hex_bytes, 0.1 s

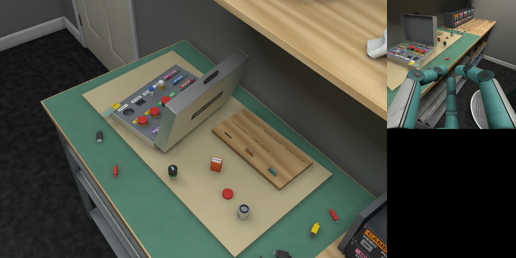R -584 780 804, 92 29 -26, -38 50 -78, 16, tips 0 -16 153, 14 8 153, -14 8 153. Base. Camera 1900, 1 75 67, 100 -1 0

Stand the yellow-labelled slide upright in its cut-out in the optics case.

800800800800800800E32800800800800800800800800800968800804
